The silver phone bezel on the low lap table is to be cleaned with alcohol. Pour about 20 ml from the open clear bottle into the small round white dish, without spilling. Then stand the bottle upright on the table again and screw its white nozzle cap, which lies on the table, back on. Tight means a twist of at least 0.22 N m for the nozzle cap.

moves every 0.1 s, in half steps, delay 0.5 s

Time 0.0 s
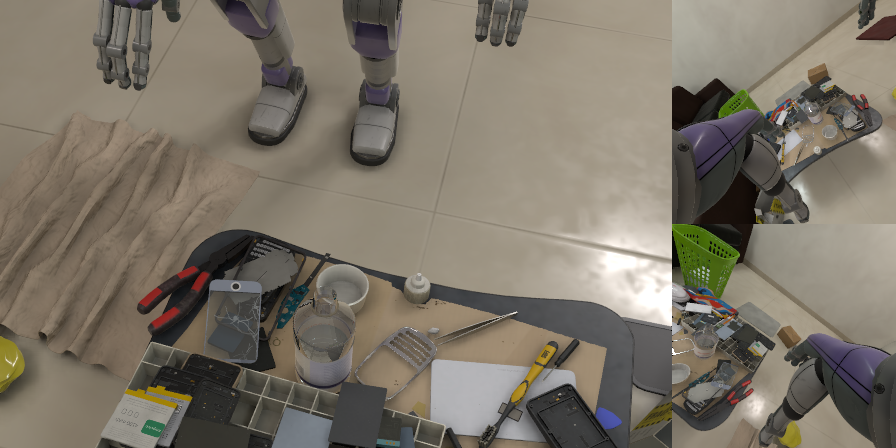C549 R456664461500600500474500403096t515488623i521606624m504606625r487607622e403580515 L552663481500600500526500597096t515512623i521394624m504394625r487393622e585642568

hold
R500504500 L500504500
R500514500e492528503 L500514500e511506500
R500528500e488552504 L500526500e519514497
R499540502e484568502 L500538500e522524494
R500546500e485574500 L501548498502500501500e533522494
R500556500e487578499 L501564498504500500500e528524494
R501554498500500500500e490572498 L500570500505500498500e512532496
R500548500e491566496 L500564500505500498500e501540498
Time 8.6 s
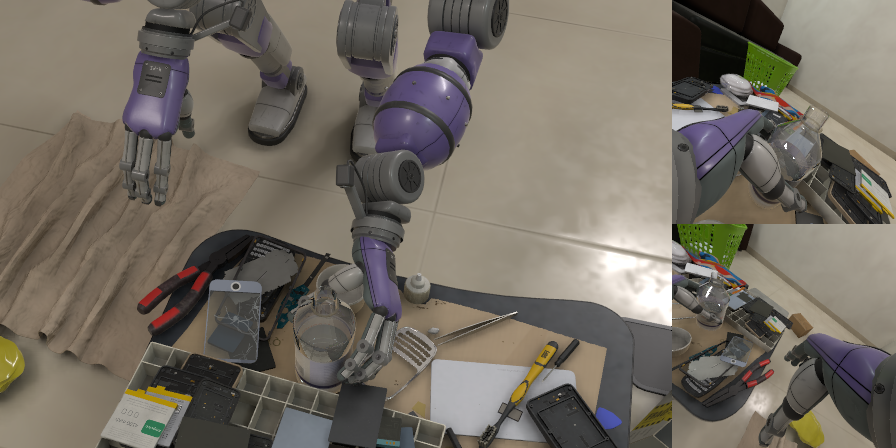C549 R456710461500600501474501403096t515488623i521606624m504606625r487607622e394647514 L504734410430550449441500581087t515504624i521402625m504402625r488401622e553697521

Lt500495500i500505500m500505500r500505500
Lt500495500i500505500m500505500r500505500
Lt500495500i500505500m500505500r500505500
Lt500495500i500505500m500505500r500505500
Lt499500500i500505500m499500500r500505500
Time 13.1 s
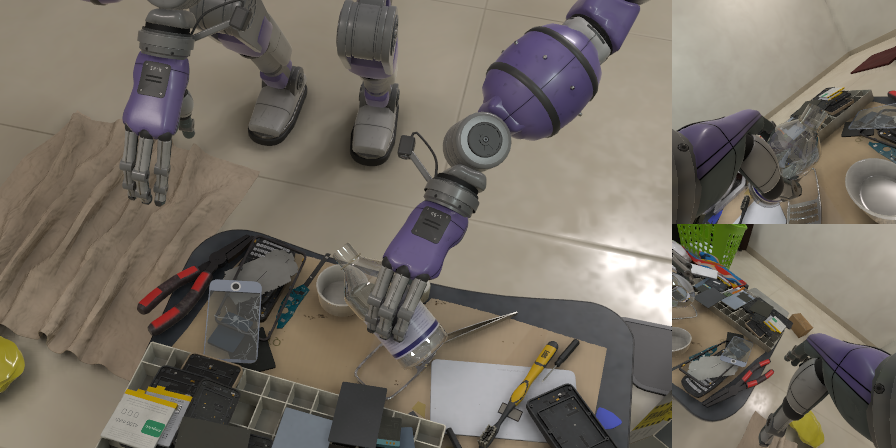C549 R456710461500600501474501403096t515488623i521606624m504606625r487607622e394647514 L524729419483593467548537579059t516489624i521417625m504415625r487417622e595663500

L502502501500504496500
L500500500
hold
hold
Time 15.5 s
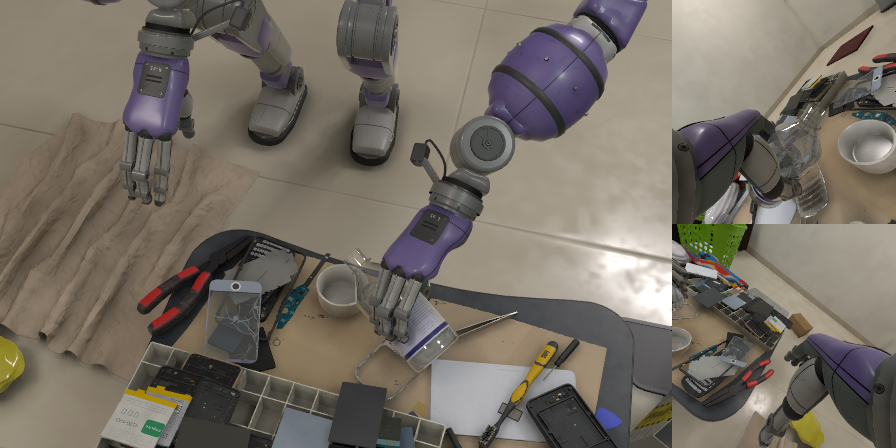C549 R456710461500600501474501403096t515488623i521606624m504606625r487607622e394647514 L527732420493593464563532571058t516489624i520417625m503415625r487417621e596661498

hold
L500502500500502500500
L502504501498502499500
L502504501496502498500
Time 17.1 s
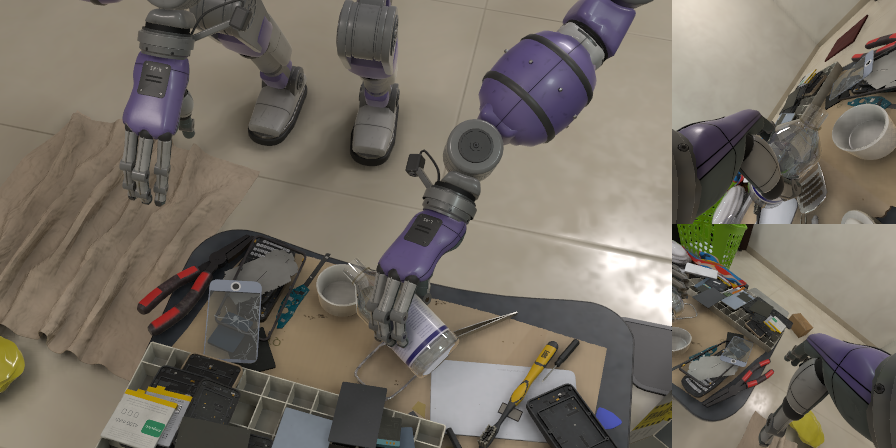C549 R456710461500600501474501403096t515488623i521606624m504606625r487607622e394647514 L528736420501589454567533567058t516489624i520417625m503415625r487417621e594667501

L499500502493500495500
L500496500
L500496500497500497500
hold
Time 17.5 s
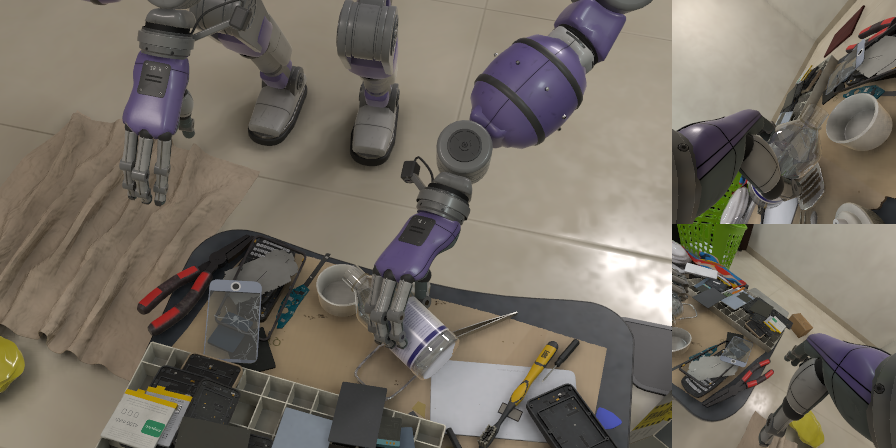C549 R456710461500600501474501403096t515488623i521606624m504606625r487607622e394647514 L528738419506586449569534565058t516489624i520417625m503415625r487417621e592670503

L499500502500500500500
hold
L500498500
hold
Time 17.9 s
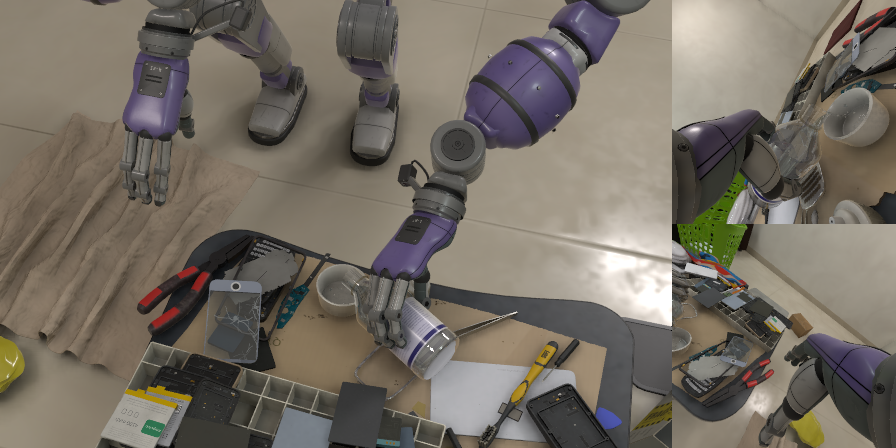C549 R456710461500600501474501403096t515488623i521606624m504606625r487607622e394647514 L528737419508584446570534563058t516489624i520417625m503415625r487417621e592671504

hold
hold
hold
hold
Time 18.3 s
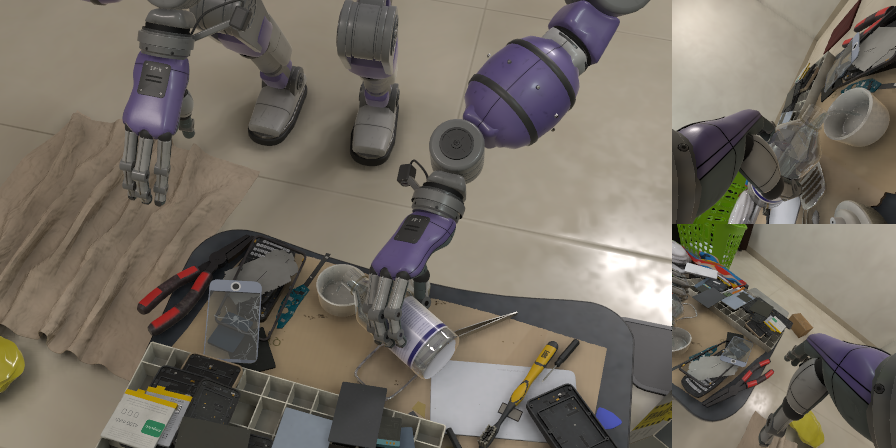C549 R456710461500600501474501403096t515488623i521606624m504606625r487607622e394647514 L528738420509583445570534563058t516489624i520417625m503415625r487417621e592671504

hold
hold
hold
hold
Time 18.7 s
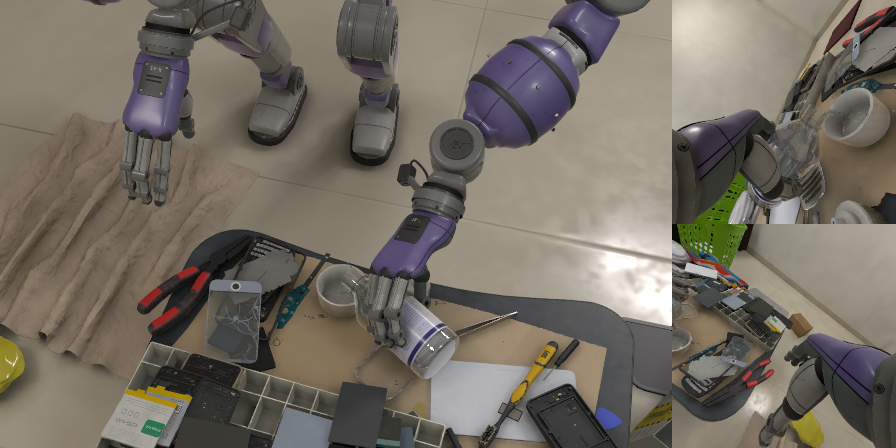C549 R456710461500600501474501403096t515488623i521606624m504606625r487607622e394647514 L528737420509583445570534563058t516489624i520417625m503415625r487417621e592671504

hold
hold
hold
hold
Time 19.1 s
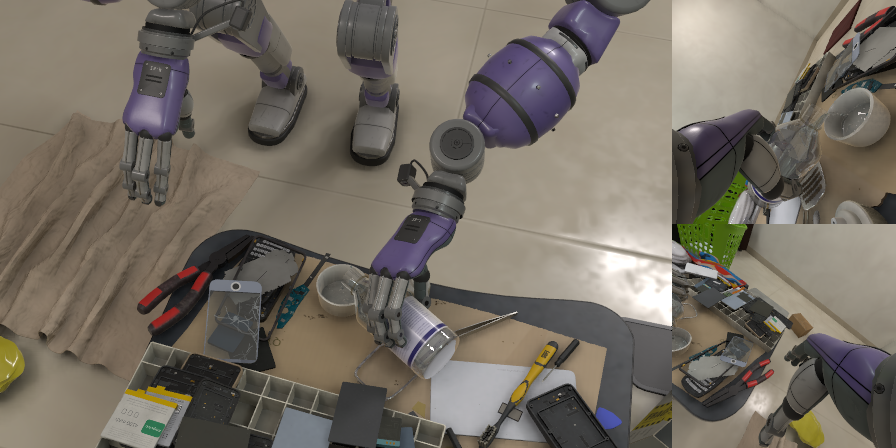C549 R456710461500600501474501403096t515488623i521606624m504606625r487607622e394647514 L528737420509583445570534563058t516489624i520417625m503415625r487417621e592671504

hold
hold
hold
hold
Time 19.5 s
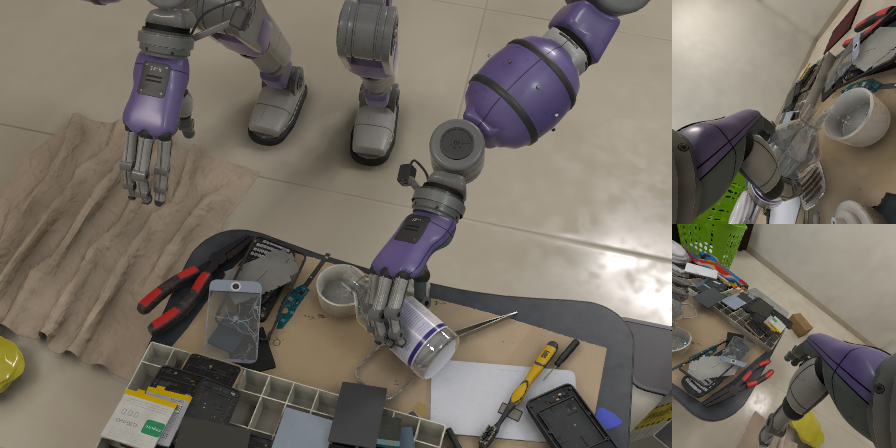C549 R456710461500600501474501403096t515488623i521606624m504606625r487607622e394647514 L528737419509583445570534563058t516489624i520417625m503415625r487417621e592671504

hold
L500500500502500501500
L500502500503500503500
L501500498505500504500
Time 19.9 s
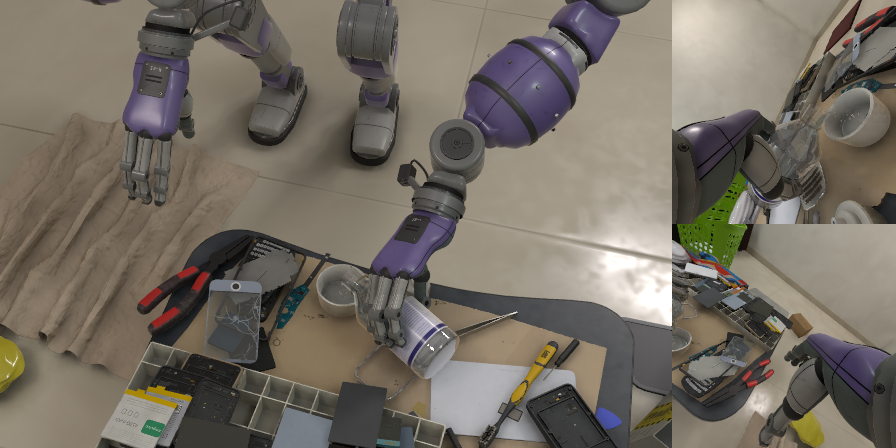C549 R456710461500600501474501403096t515488623i521606624m504606625r487607622e394647514 L528737420509583445570534563058t516489624i520417625m503415625r487417621e592671504

L500498500506500507500
L501494498508500507500
L502494501510500508500
L502492501508500507500
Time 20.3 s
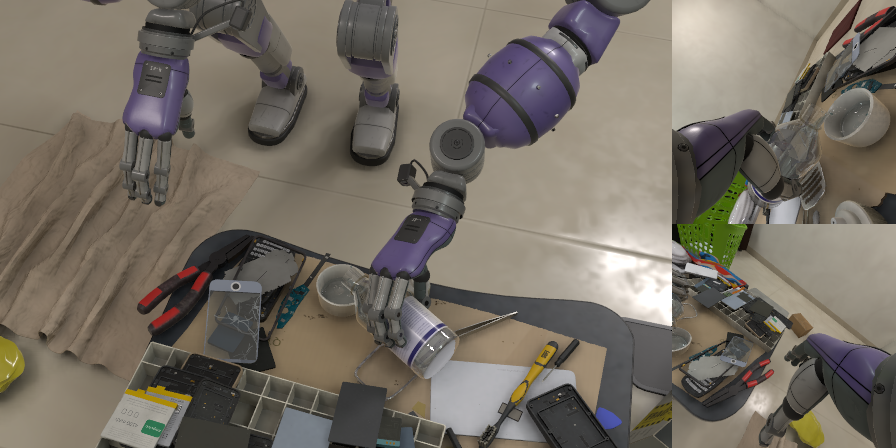C549 R456710461500600501474501403096t515488623i521606624m504606625r487607622e394647514 L528738419508584446570534563058t516489624i520417625m503415625r487417621e592671504

L500492500508500507500
L501494498507500505500
hold
hold
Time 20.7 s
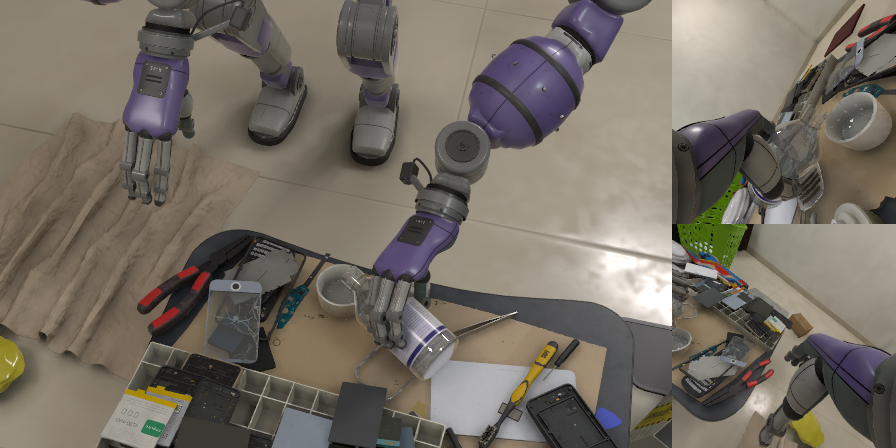C549 R456710461500600501474501403096t515488623i521606624m504606625r487607622e394647514 L528737419504587450568534565058t516489624i520417625m503415625r487417621e593668502

hold
hold
hold
hold
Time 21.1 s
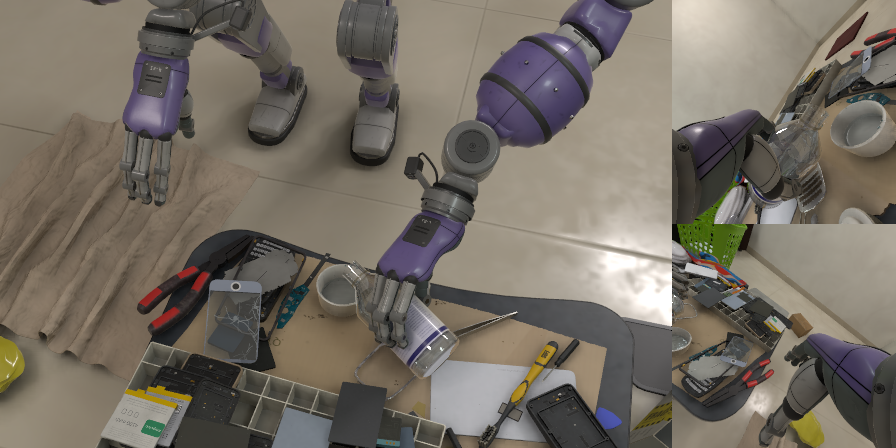C549 R456710461500600501474501403096t515488623i521606624m504606625r487607622e394647514 L528736419501589455566533567058t516489624i520417625m503415625r487417621e594666501

hold
hold
hold
hold
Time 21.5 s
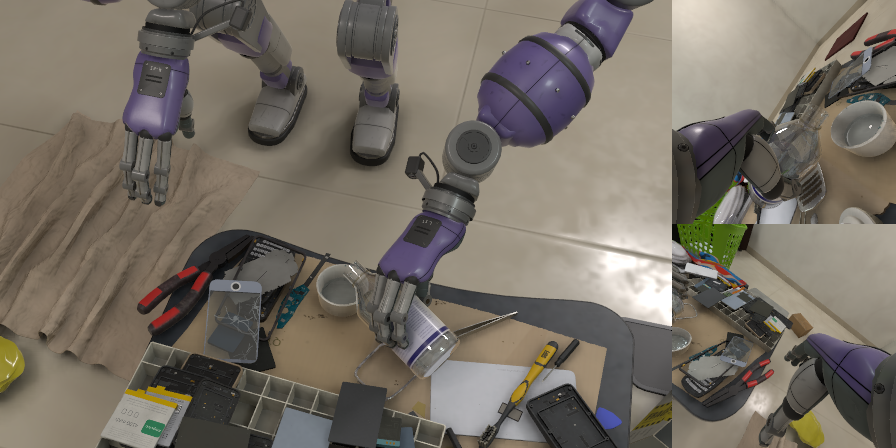C549 R456710461500600501474501403096t515488623i521606624m504606625r487607622e394647514 L528736419500589455566533567058t516489624i520417625m503415625r487417621e594666501

hold
hold
hold
hold
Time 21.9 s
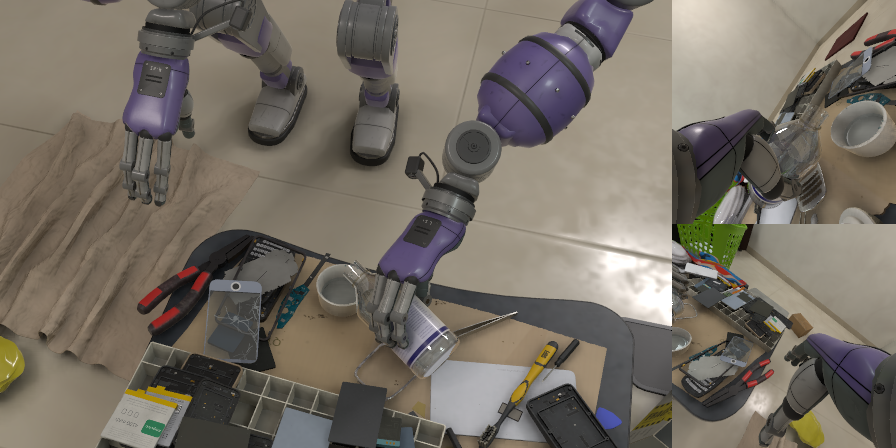C549 R456710461500600501474501403096t515488623i521606624m504606625r487607622e394647514 L528736419500589455566533567058t516489624i520417625m503415625r487417621e594666501

hold
L497500501498500499500
L497502501496500498500
L499502502495500496500
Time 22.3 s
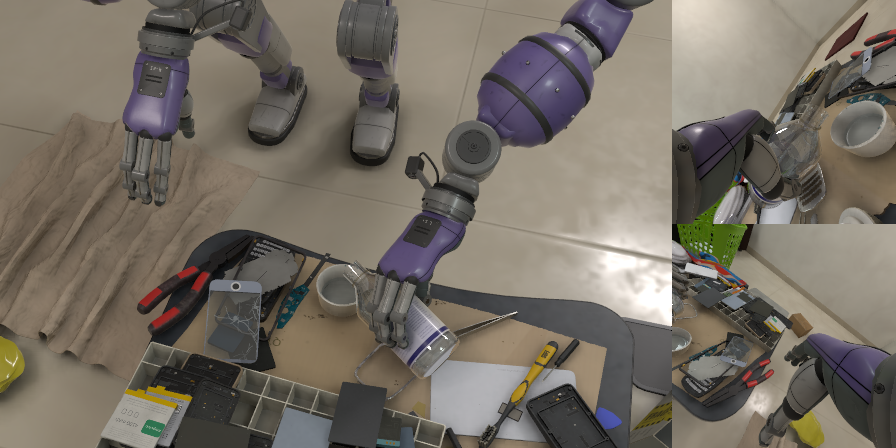C549 R456710461500600501474501403096t515488623i521606624m504606625r487607622e394647514 L528736419500589455566533567058t516489624i520417625m503415625r487417621e594666501

L500504500494500493500
L500504500492500493500
L500506500492500493500
L499504502491500494500
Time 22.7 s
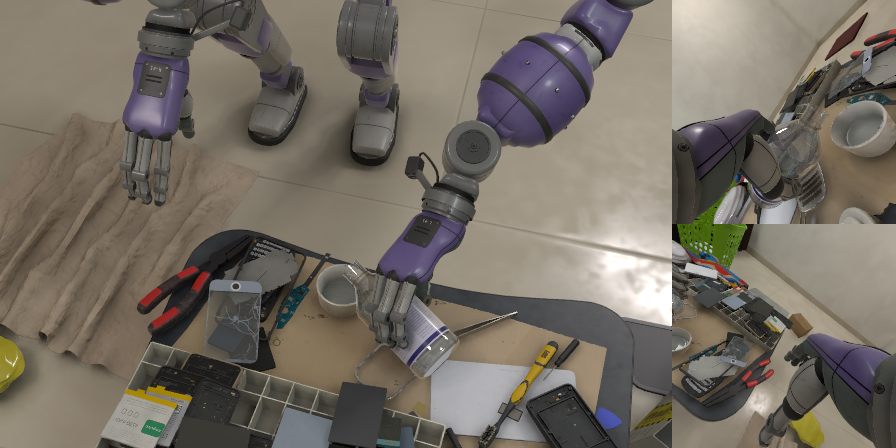C549 R456710461500600501474501403096t515488623i521606624m504606625r487607622e394647514 L527737420501589454566534567058t516489624i520417625m503415625r487417621e593667501

L499502502493500495500
L499496502494500493500
hold
L497496501497500497500
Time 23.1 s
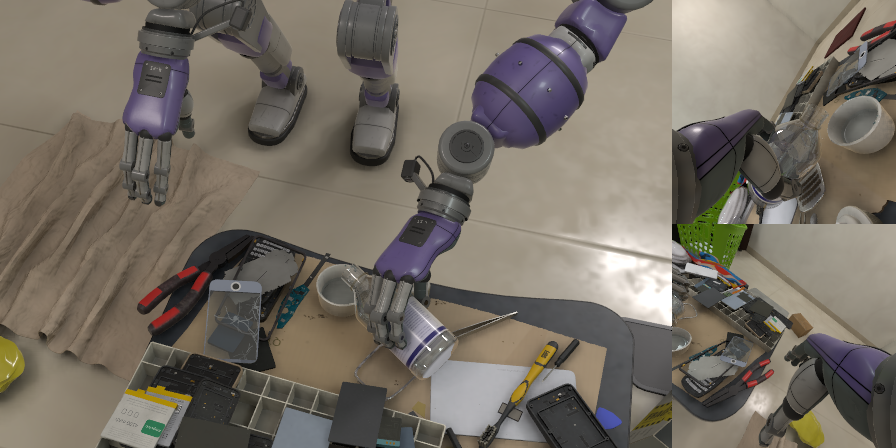C549 R456710461500600501474501403096t515488623i521606624m504606625r487607622e394647514 L528737419504587451568534565058t516489624i520417625m503415625r487417621e593669502

hold
hold
hold
hold
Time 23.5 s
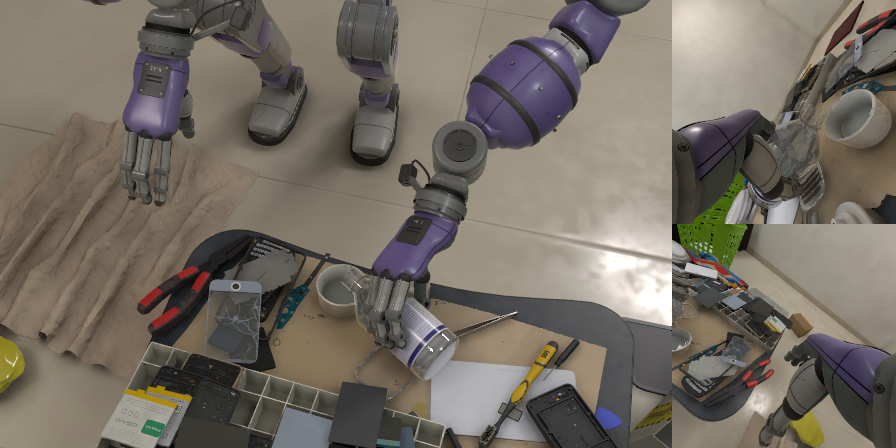C549 R456710461500600501474501403096t515488623i521606624m504606625r487607622e394647514 L527737420508584446570534563058t516489624i520417625m503415625r487417621e592671504

L500502500501500503500
L500502500503500503500
L503502499505500504500
L503498499507500505500
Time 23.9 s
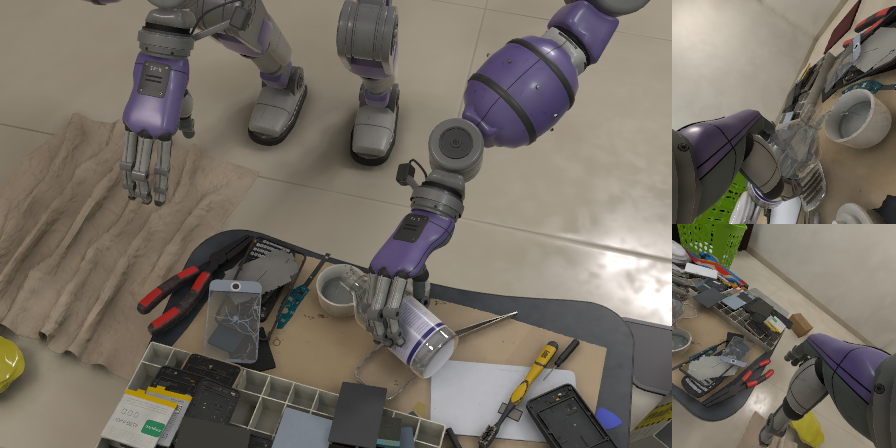C549 R456710461500600501474501403096t515488623i521606624m504606625r487607622e394647514 L527737419509583445570534563058t516489624i520417625m503415625r487417621e592671504

L501496498508500507500
L501492498508500507500
L502492501508500507500
L500492500508500507500
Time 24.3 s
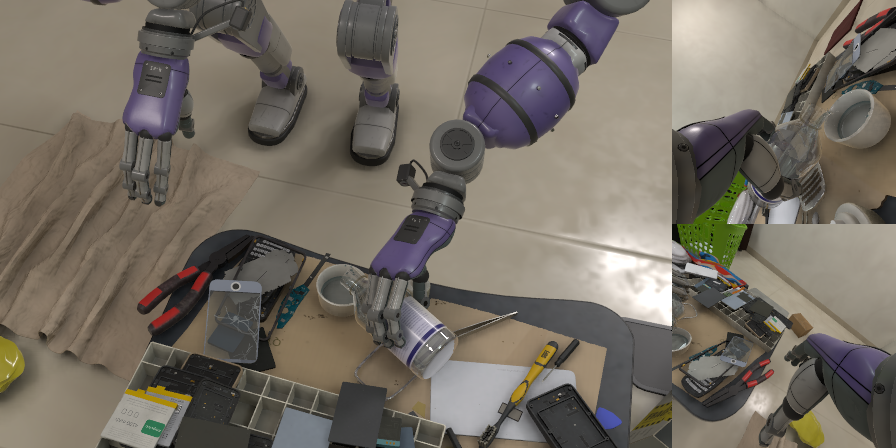C549 R456710461500600501474501403096t515488623i521606624m504606625r487607622e394647514 L527738419507584447569534564058t516489624i520417625m503415625r487417621e592671504

L500494500506500507500
L500496500505500504500
hold
hold
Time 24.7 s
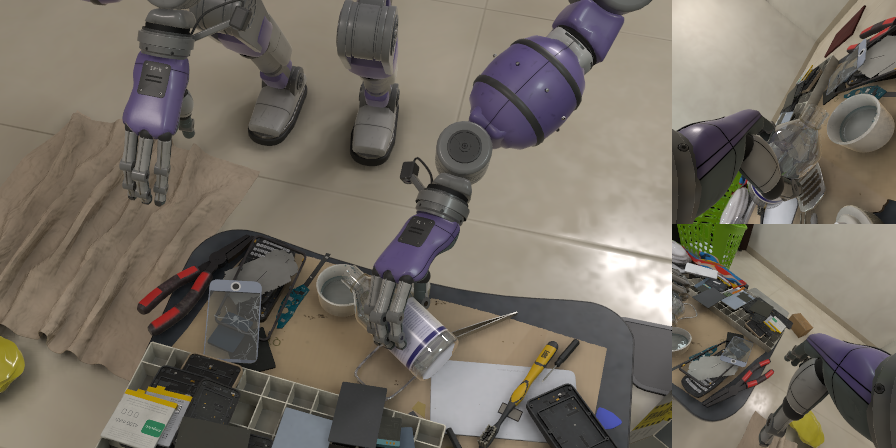C549 R456710461500600501474501403096t515488623i521606624m504606625r487607622e394647514 L528737419503587451567534566058t516489624i520417625m503415625r487417621e593668502

hold
hold
hold
hold
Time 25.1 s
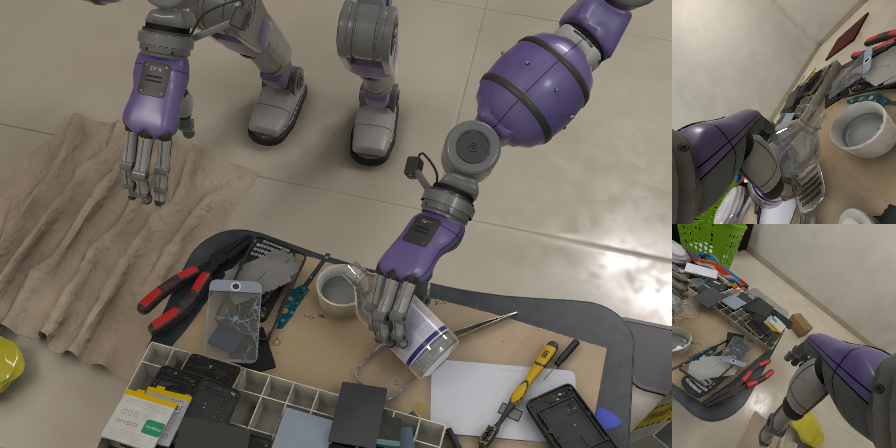C549 R456710461500600501474501403096t515488623i521606624m504606625r487607622e394647514 L527736420500589455566534567058t516489624i520417625m503415625r487417621e594667501

hold
hold
hold
hold
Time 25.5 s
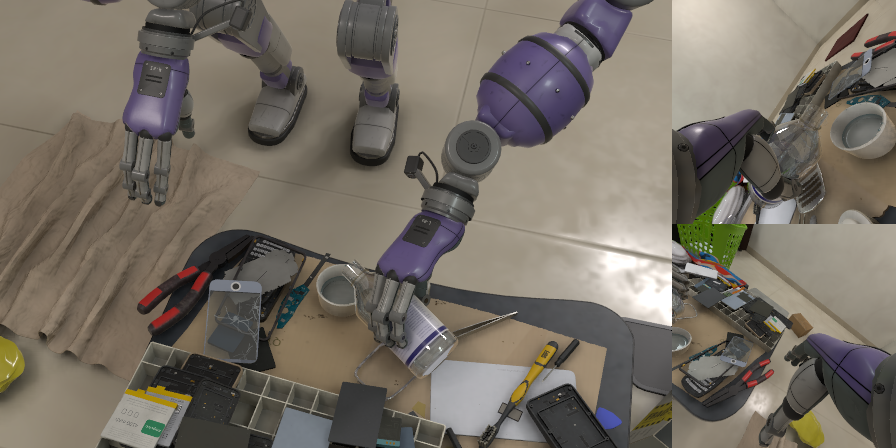C549 R456710461500600501474501403096t515488623i521606624m504606625r487607622e394647514 L527736420500589455566534567058t516489624i520417625m503415625r487417621e594667501

hold
hold
hold
hold
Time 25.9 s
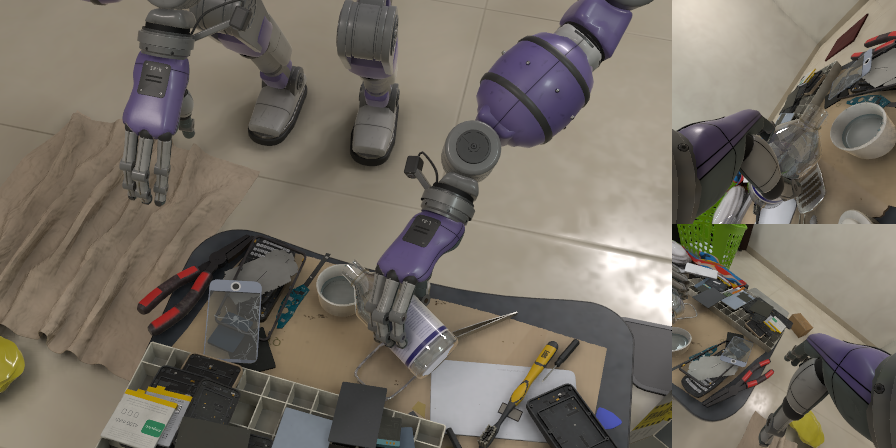C549 R456710461500600501474501403096t515488623i521606624m504606625r487607622e394647514 L527736420500589455566534567058t516489624i520417625m503415625r487417621e594667501

hold
hold
hold
hold
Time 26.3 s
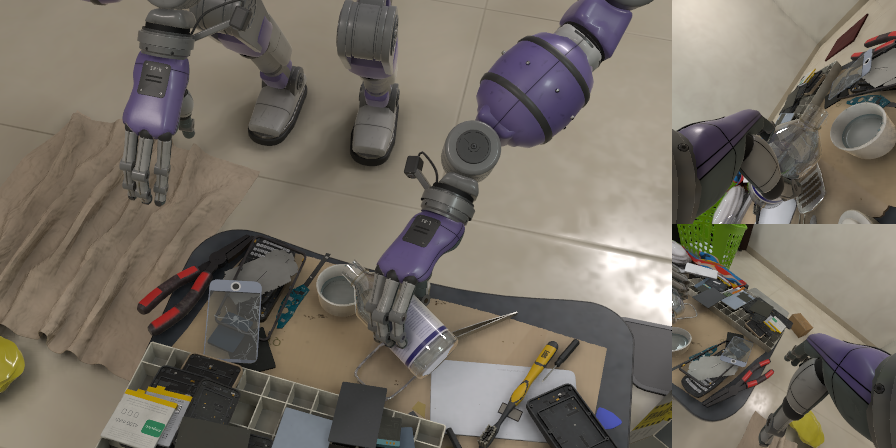C549 R456710461500600501474501403096t515488623i521606624m504606625r487607622e394647514 L527736420500589455566534567058t516489624i520417625m503415625r487417621e594667501

hold
hold
hold
hold
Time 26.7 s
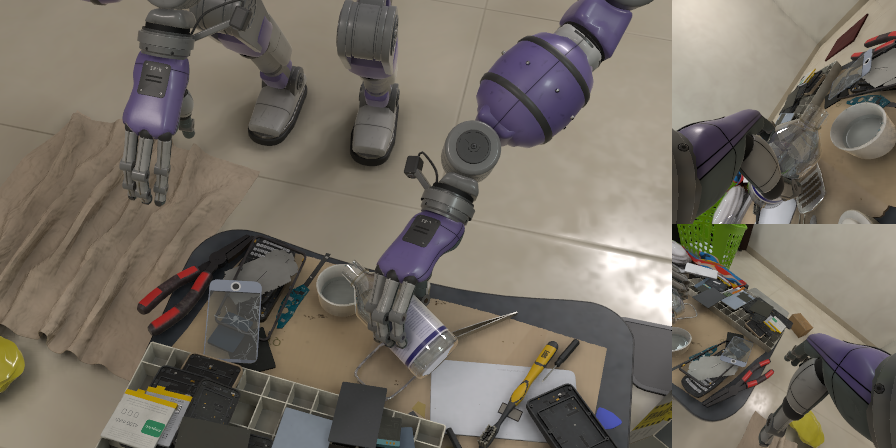C549 R456710461500600501474501403096t515488623i521606624m504606625r487607622e394647514 L527736420500589455566534567058t516489624i520417625m503415625r487417621e594667501

hold
hold
hold
hold
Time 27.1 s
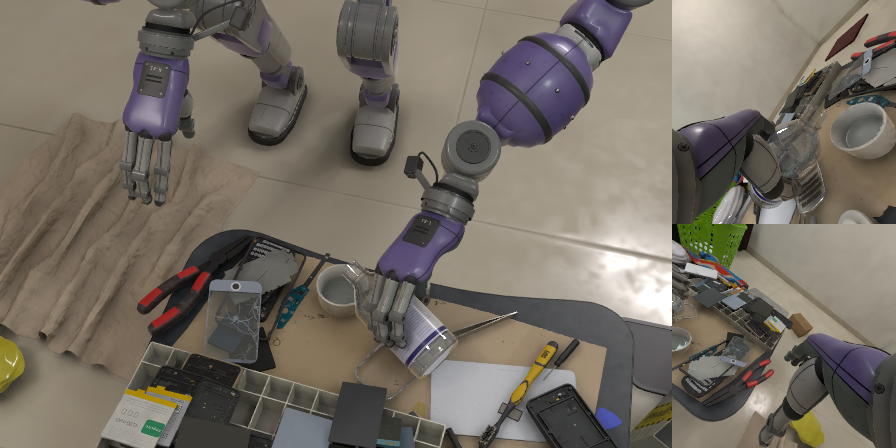C549 R456710461500600501474501403096t515488623i521606624m504606625r487607622e394647514 L527736420500589455566534567058t516489624i520417625m503415625r487417621e594667501

hold
hold
hold
L498496499501498503500
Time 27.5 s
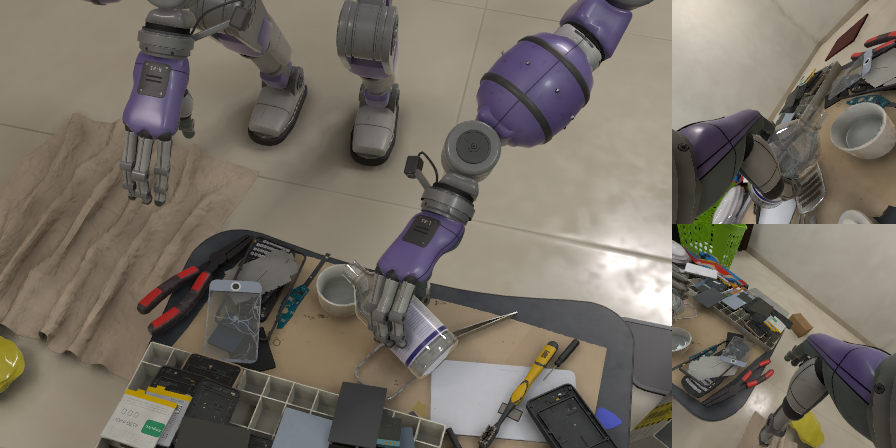C549 R456710461500600501474501403096t515488623i521606624m504606625r487607622e394647514 L527736420500589455566534567058t516489624i520417625m503415625r487417621e594667501

L496492498501496507500
L494488498504492512500
L491486496504488517500
L489480495505484524500
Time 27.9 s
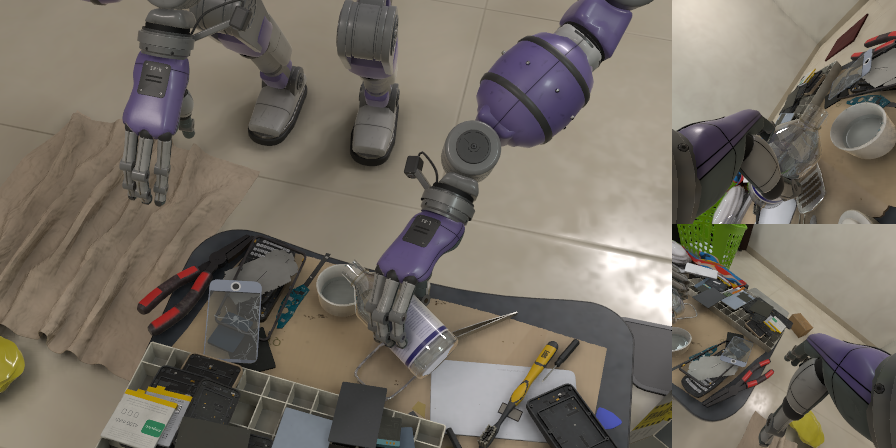C549 R456710461500600501474501403096t515488623i521606624m504606625r487607622e394647514 L527736420500589455566534567058t516489624i520417625m503415625r487417621e594667501

L487478495508480529500
L487476495508480529500
L485476494508480529500e493512506
L485476494508480529500e493512506
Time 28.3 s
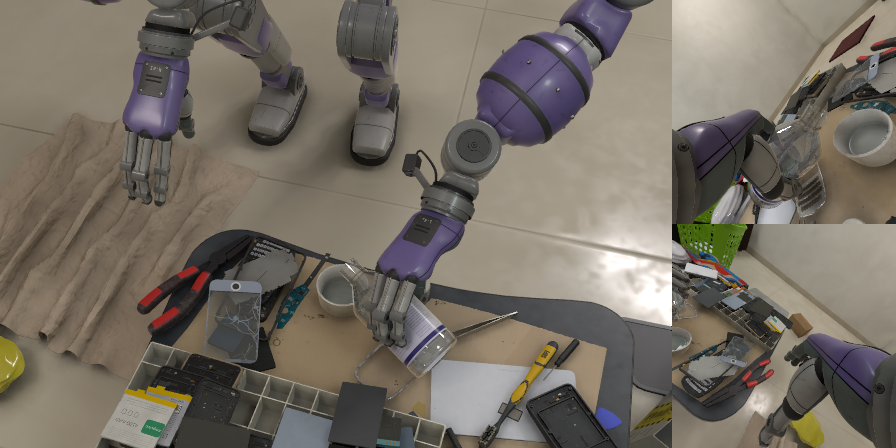C549 R456710461500600501474501403096t515488623i521606624m504606625r487607622e394647514 L527735419497590456562536569058t516489624i520417625m503415625r487417621e594667502

L485476494507478531500e492516510
L484480496509478532500e488520513
L483480495509480532500
L485484494508480529500
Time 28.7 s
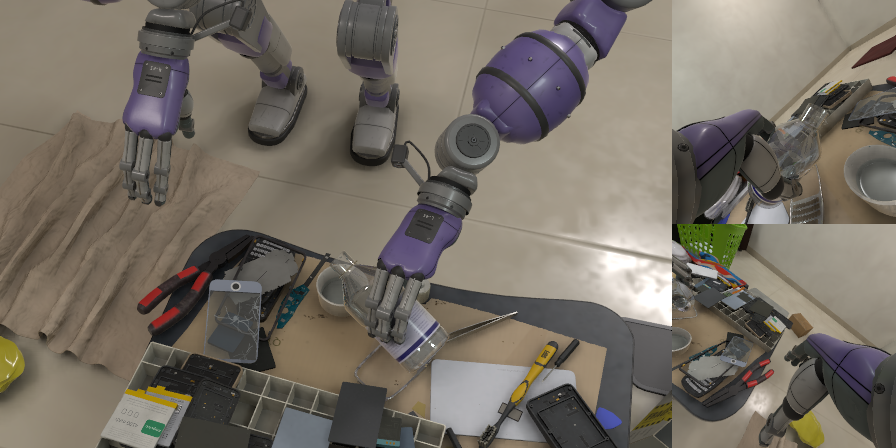C549 R456710461500600501474501403096t515488623i521606624m504606625r487607622e394647514 L523731418485590460545542579058t516489624i520417625m503415625r487417621e593670504

L485488494508478529500
L484492496508478529500
L484492496508480529500
L483496495507480531500
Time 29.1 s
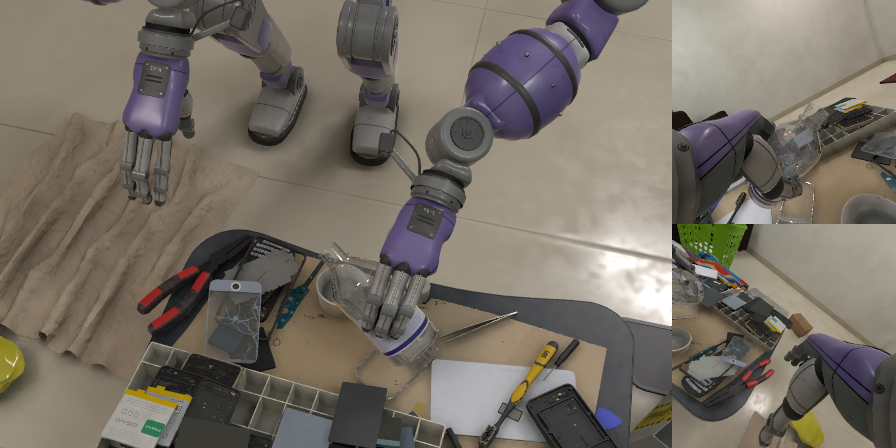C549 R456710461500600501474501403096t515488623i521606624m504606625r487607622e394647514 L519725417469587463519544588058t516489624i520417625m503415625r487417621e591674507

L483502495507480531500
L484508496508480529500
L484510496509478530500
L483512495509478532500
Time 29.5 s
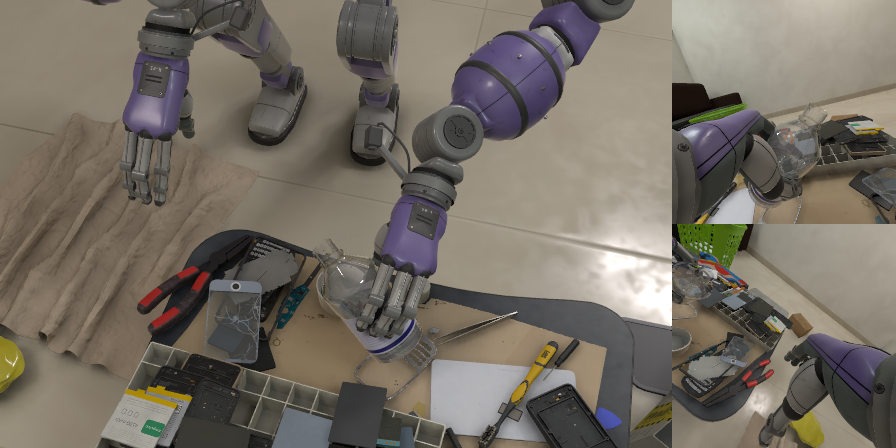C549 R456710461500600501474501403096t515488623i521606624m504606625r487607622e394647514 L515723416456582462496540592058t516489624i520417625m503415625r487417621e586680510

L484516496507478531500e452530522
L484518496508480529500e450528521
L482522497508480529500e443528522
L482524497508480529500
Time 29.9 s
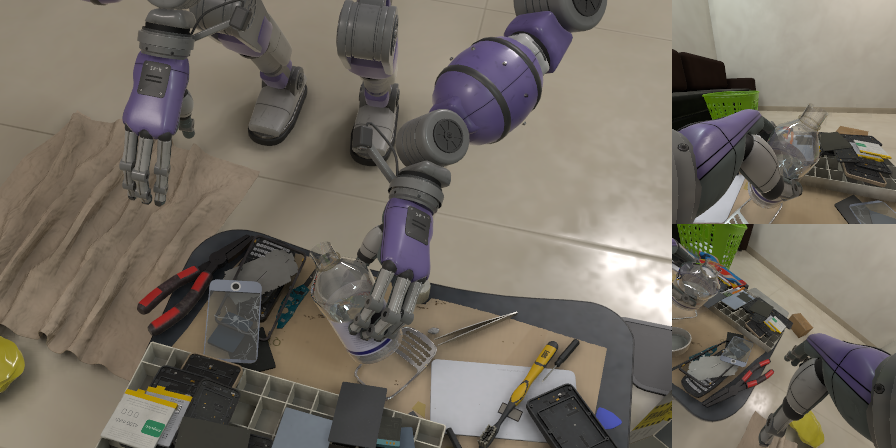C549 R456710461500600501474501403096t515488623i521606624m504606625r487607622e394647514 L511723415445573460474531592058t516489624i520417625m503415625r487417621e577687515

L486526497507482526500
L490524498505486519500
L492522499504490512500
L494518500503494508500
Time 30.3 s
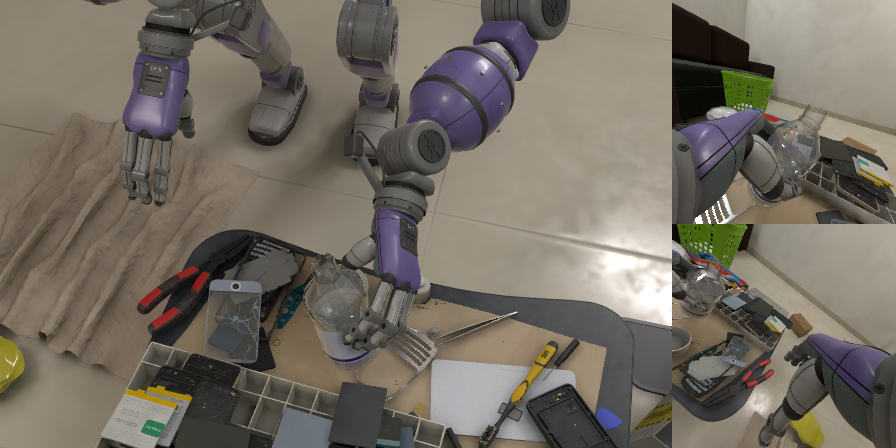C549 R456710461500600501474501403096t515488623i521606624m504606625r487607622e394647514 L507726414436562455455517588058t516489624i520417625m503415625r487417621e567694520

L498514499500496504500
L500510500
hold
L500502500
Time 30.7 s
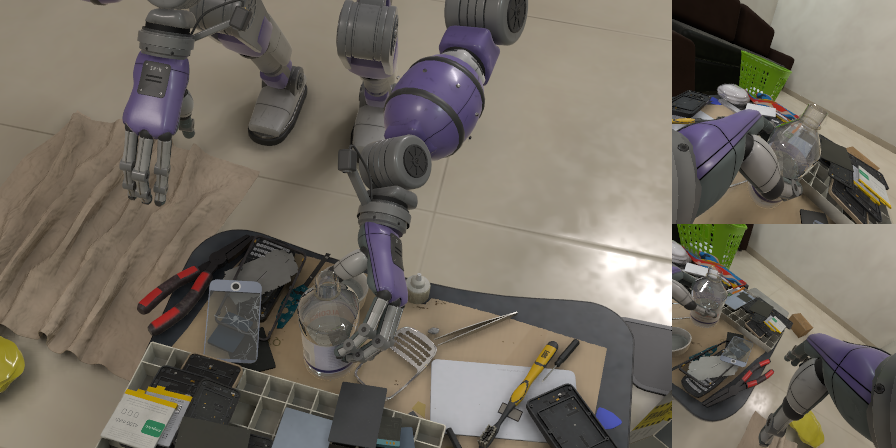C549 R456710461500600501474501403096t515488623i521606624m504606625r487607622e394647514 L505732413432553450443504582058t516489624i520417625m503415625r487417621e556697523

hold
hold
hold
hold
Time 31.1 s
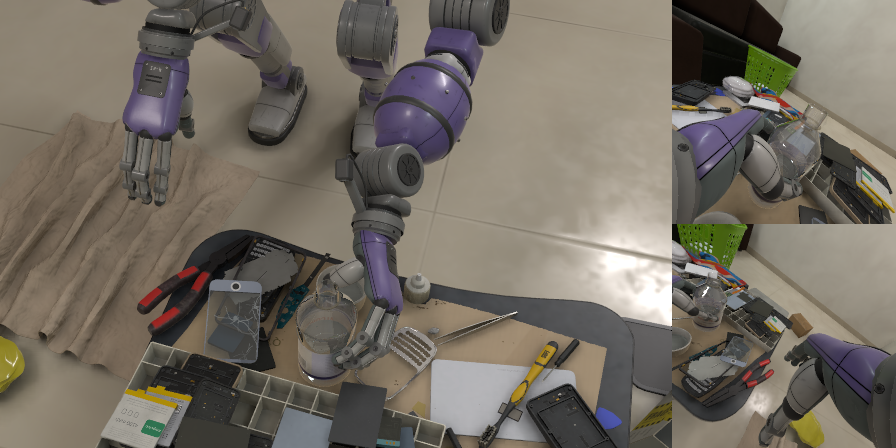C549 R456710461500600501474501403096t515488623i521606624m504606625r487607622e394647514 L504734413431551448441502581058t516489624i520417625m503415625r487417621e553698524

L500502500
L500502500502500501500
hold
hold
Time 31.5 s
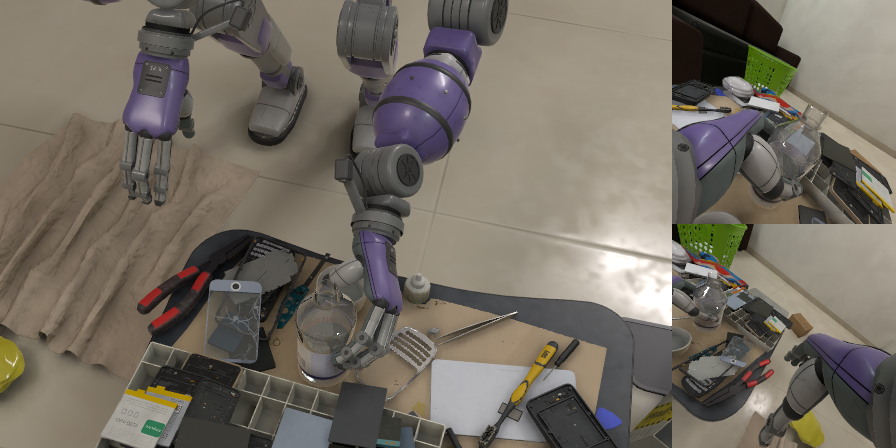C549 R456710461500600501474501403096t515488623i521606624m504606625r487607622e394647514 L504734413431551448441502581058t516489624i520417625m503415625r487417621e553698524

hold
hold
hold
L500500500500500500500
